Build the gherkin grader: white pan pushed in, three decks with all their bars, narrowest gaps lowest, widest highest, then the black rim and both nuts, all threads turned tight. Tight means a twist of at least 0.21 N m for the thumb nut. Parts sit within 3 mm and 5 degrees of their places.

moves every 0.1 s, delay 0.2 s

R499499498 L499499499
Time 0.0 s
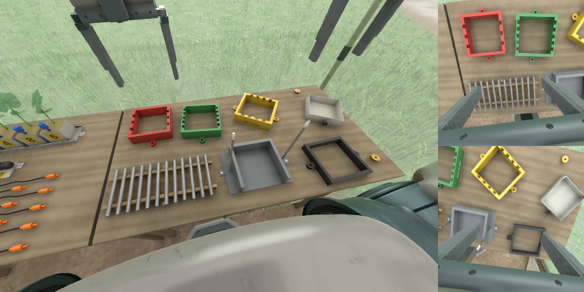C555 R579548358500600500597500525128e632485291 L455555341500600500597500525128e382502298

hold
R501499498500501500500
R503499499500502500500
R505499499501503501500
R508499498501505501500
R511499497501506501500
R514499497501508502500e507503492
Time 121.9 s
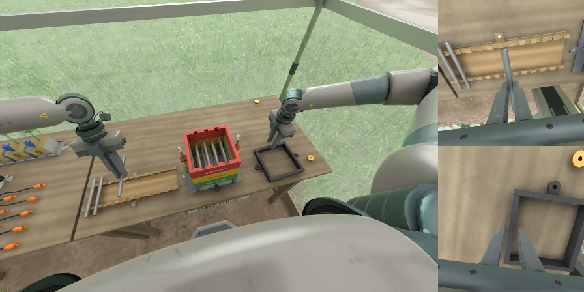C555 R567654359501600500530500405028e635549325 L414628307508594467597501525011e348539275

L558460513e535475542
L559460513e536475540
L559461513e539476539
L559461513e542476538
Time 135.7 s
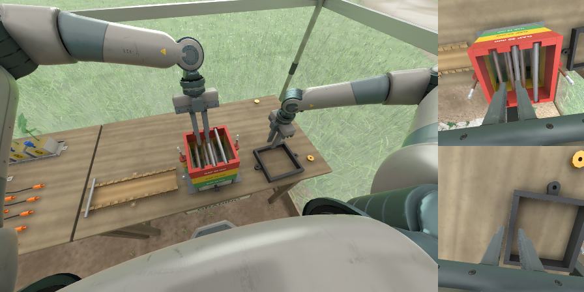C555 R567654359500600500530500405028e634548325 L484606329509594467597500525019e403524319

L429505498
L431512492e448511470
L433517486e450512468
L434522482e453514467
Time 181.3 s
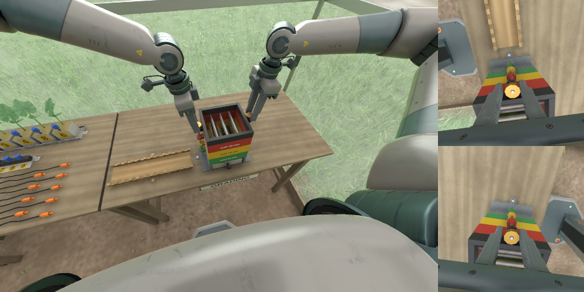C555 R531608361487599496525499403035e619529336 L480608348513599504475499597035e403504311

R522499507 L476499490
R511499510 L486499487
R490499507 L508499491
R476499500 L523500499e522497509
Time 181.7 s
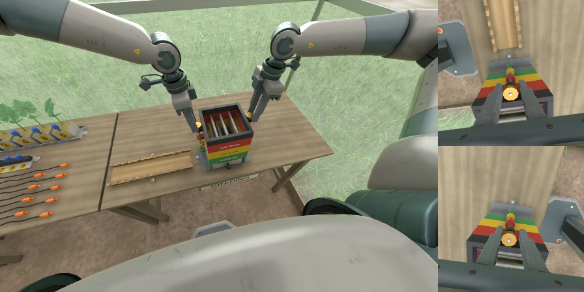C555 R535608361486599497525501403035e623530333 L475608348514599503475500597035e398505309

R477499490 L522499508e523502512
R486499487 L514499511
R498498493 L500499505
R505498499 L492499497
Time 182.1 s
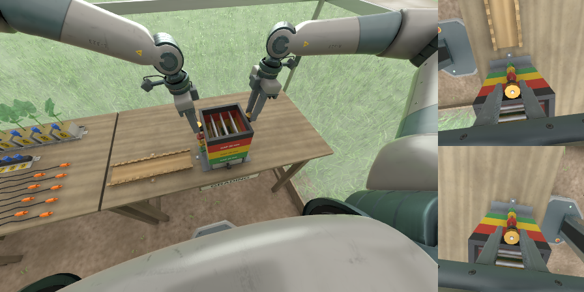C555 R532608362487599496525499403035e620530336 L479608347513599504475499597035e402504310

R506498503 L490499494
hold
R502499501
hold
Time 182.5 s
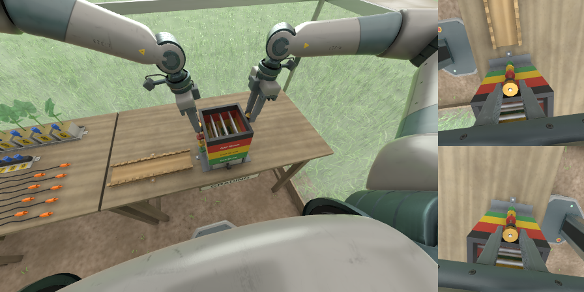C555 R532608361486599497525500403035e621530335 L478608348514599504475500597035e400505310

hold
hold
hold
hold
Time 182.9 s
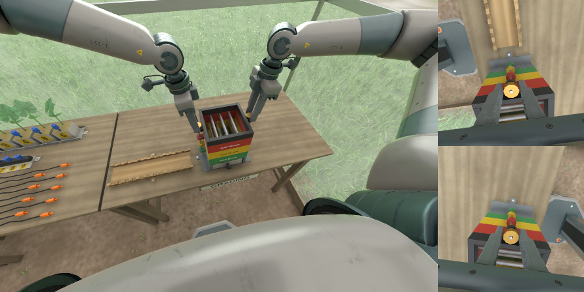C555 R533608361486599497525500403035e621530335 L478608348513599503475500597035e400505310

L498499498
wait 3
R509499497 L490499500
R516499497e513500490 L483499500
R515499503 L484499495
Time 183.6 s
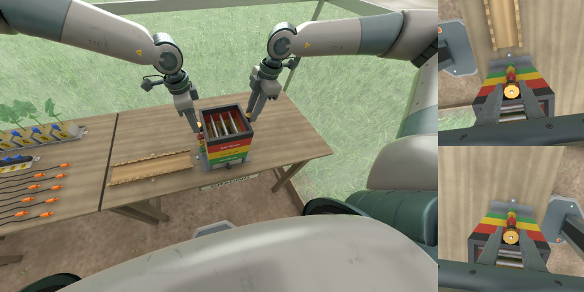C555 R533608361486599497525500403035e621530335 L478608347513599503475500597035e400504310

R505498508 L494499489
R487498506 L511499491
R474499498 L524500499
R476499490 L522500509
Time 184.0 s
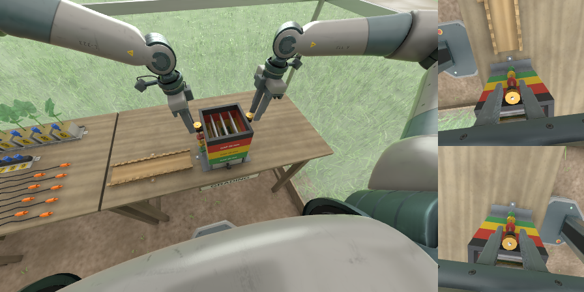C555 R536608363486599497525500403035e623530334 L475608346514599504475500597036e397504308

R487499487 L513500511
R508499491 L492499506e495505500
R522499497 L476499498
R522499506 L476498491
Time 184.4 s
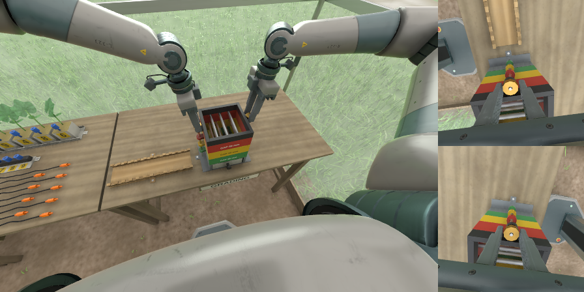C555 R531608360486599497525500403036e620529335 L479608348513599503475500597036e401505311

R510499510 L487498487
R490499506e487496509 L507498491
R476499500 L523500498
R477499490 L522500509
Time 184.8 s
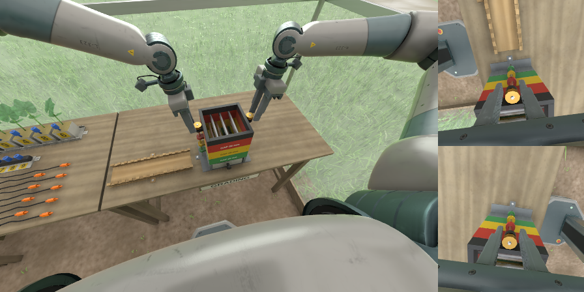C555 R536608363486599497525500403035e624531333 L474608346514599503475500597035e397505308

R488499487 L513500511
R508498491 L492499506
R523499498 L475499498e480502492
R522499506 L475498491
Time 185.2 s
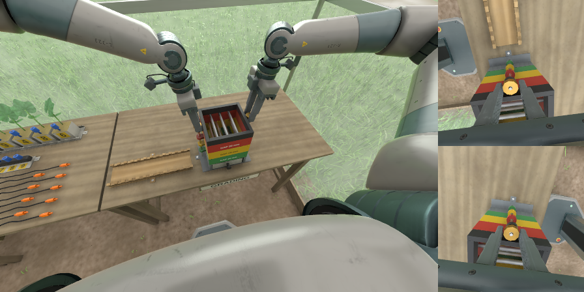C555 R531608360487599496525500403035e619528336 L480608348513599503475500597036e402504311

R510499510 L486498487
R490499506 L508499491
R476499500 L523500499
R477499490e482494512 L522500509
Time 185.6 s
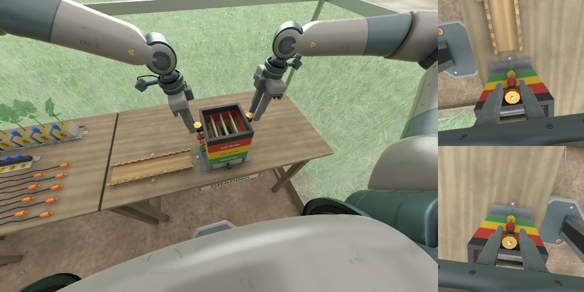C555 R536608363486599497525500403035e623530334 L475608346514599504475500597035e397504309

R488499487e493495504 L513499511
R508498491 L491499506
R522499498 L475498498
R522499506 L475499490
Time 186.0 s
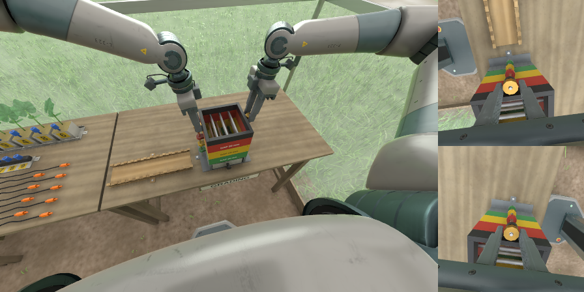C555 R531608360487599496525500403035e619529336 L480608348513599503475500597035e402504311

R511499510 L486499487
R491499506 L507499491
R476499500 L523499499e523498510
R477500490 L522499509
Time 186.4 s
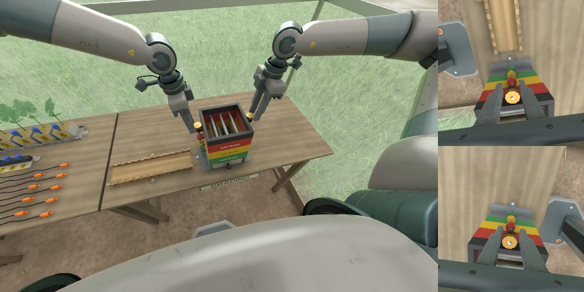C555 R536608363486599497525500403035e623530334 L475608346514599504475500597035e397505309

R488499487 L513499511
R507499491 L492499506
R522498498e517503487 L475499498
R521498506e513502490 L475499491
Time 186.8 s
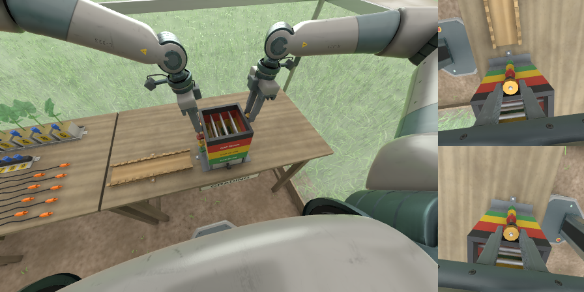C555 R531608360486599497525500403036e620529335 L479608348513599503475500597036e402505310

R511499510 L485499487
R491499506 L501499494
R476499500 L512499501
R477499490 L513499506
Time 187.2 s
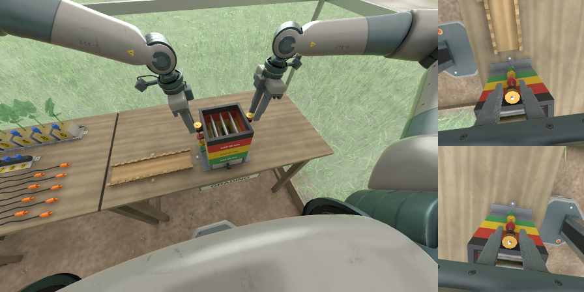C555 R536608363486599497525500403035e624530333 L474608346514599503475500597035e397505308

R487499487
R507499491
R523499498
R523499506
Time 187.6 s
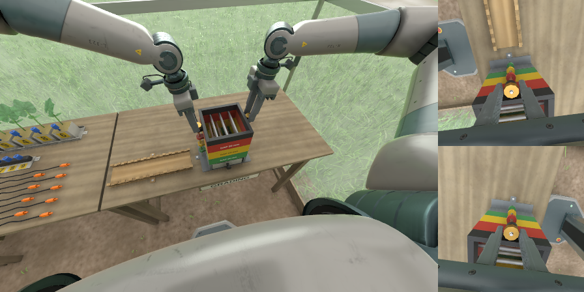C555 R531608360487599497525500403035e620529335 L478608348513599503475500597035e400505310

R512499511e503501498
R491499506e488497509
R475499500e477493516
R475499490
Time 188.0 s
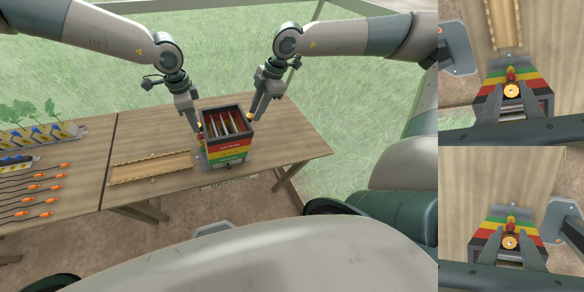C555 R535608363486599497525500403035e623530334 L478608348513599504475500597035e399505310

R486499487
R507499491
R525499497
R524498507
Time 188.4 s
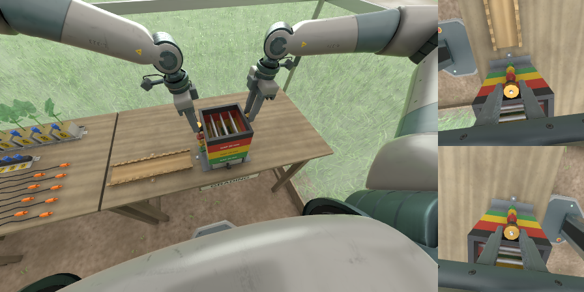C555 R531608360487599497525500403035e621529335 L478608348514599503475500597035e400505310

R514498510
R497498505
R485499497
R484500493
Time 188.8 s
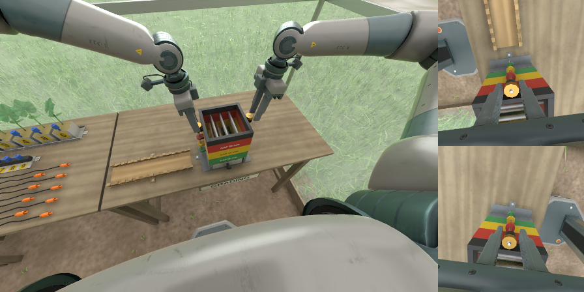C555 R536608363486599497525500403035e624530333 L478608348513599504475500597035e399505310

hold
hold
hold
hold
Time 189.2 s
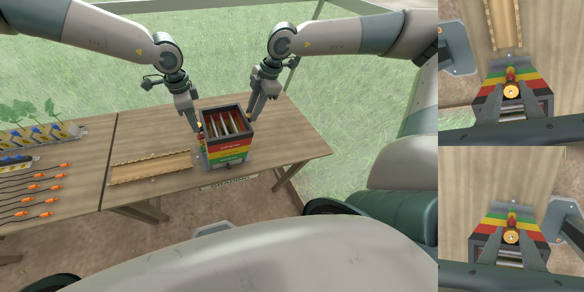C555 R533608361487599497525500403035e621530335 L478608348514599503475500597035e400505310

hold
R508498497e506499495 L490500500
R516498497e511501491 L482500500
R515498503e509501493 L484500494
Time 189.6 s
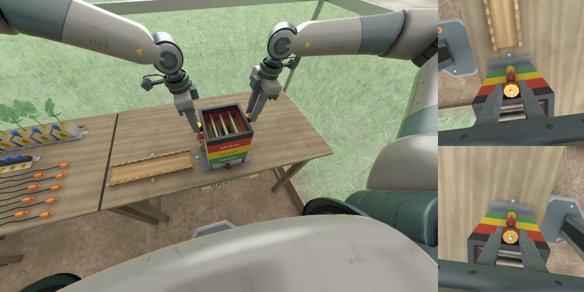C555 R533608361486599497525500403035e621530335 L478608348513599503475500597035e400505310

R505499508 L494499489
R487499506 L512499491
R474499499 L524500499
R477499490 L522500508
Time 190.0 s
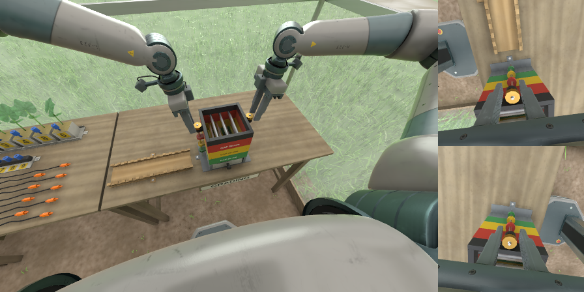C555 R536608363486599497525500403035e624530333 L474608346514599503475500597035e396505308

R487499487 L512500511
R507499491 L491499506e495505500
R522499497 L475499499e481500491
R522499506 L475498490e481497489
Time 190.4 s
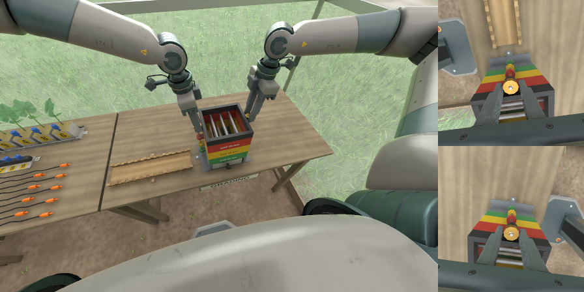C555 R531608360487599497525500403035e620529335 L480608348513599503475500597036e401505311

R512499510499499500500 L487498487501499500500
R498499505499493499500 L508498491
R487499498500485499500e484497512 L524499499
R486499494500479499500e484497512 L522500509
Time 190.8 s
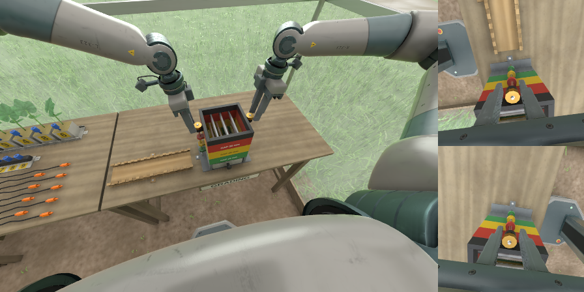C555 R536608363486599496527500404035e624530333 L475608346514599504475500597035e398504309

R490499495500477500500e488498509 L513499511
R495499496500483501500 L491499506
L475499498
L474499491
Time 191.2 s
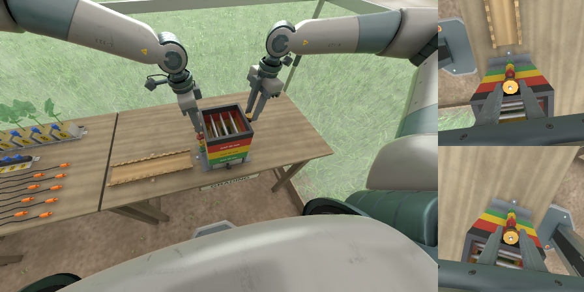C555 R533608362488599493548500412035e619529336 L480608348513599503475500597036e402505311

L485499487
L506499491
L524499498
L523499508
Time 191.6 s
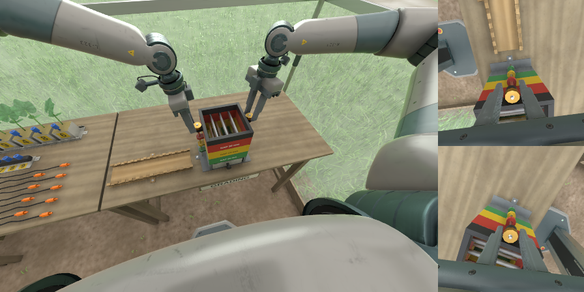C555 R533608362488599493550500414035e620530336 L474608346514599503475500597035e397505308

L518499512500500499500
L504499506500493500500e505499502
L493499497500485500500e500491496
L490499494501479500500e501486493
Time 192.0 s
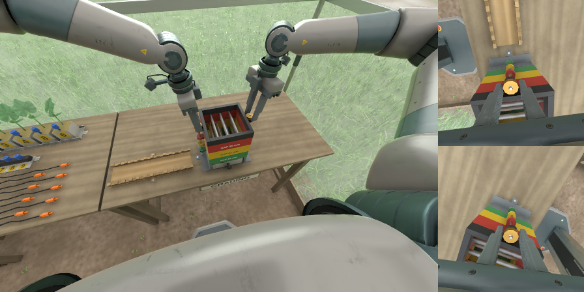C555 R533608361487599493550500414035e619530336 L480608348513599504474500597035e402505311

L492499494501478499500e503487494
L497499496500483499500
hold
L500499499500496500500
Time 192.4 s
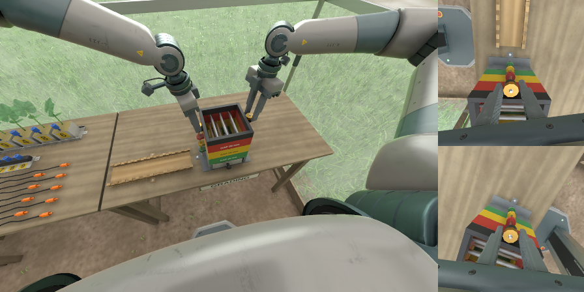C555 R533608361488599493550500414035e620530336 L478608348512599507454500589035e403501309

hold
hold
hold
R499498499501500499490 L499499498500500500490
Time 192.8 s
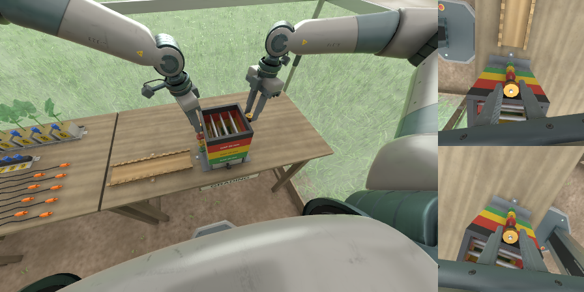C555 R533608361487599493550500414035e620530336 L478608347512599507449500586035e403500309

hold
R500499499500500500500
R499499499500500500500
R500499499500501500493 L499499499500501500492
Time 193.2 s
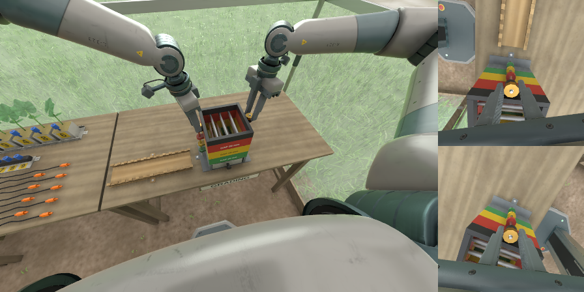C555 R533608362488599493551500414031e619529336 L478608347512599507449500586031e403500309

R500499499500508500500 L499499499500507500500
R500499498500515500500 L499499499500515500500
R500499498500521500500 L499499499500521500500
R500499498500524500500 L499499499500524500500
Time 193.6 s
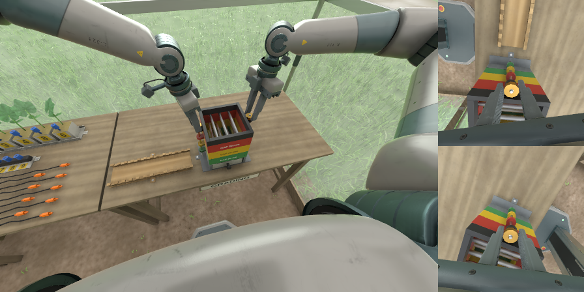C555 R533608362487599493548500412031e620530336 L478608347512599507452500588031e403500309

R499499498500525500500 L499499500501525500500
R499499498500526500500e501495498 L499499500501525500500
R499498498500525500500 L499499500500525500500
R499498498500524500500 L499499499500524500500
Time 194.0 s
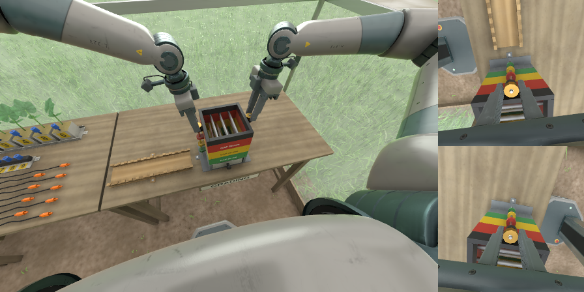C555 R533608361486599496525500403031e621530335 L478608348513599504476500597031e400504310

R500498498500517500500 L499499499500517500504
R499498498500510500504
hold
hold
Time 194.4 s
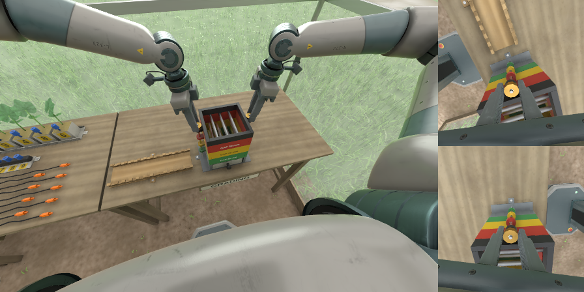C555 R533608361486599500501500400030e622528334 L478608348514599500499500600030e398509311

hold
hold
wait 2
R499498499500501500510 L499499498500501500510
hold
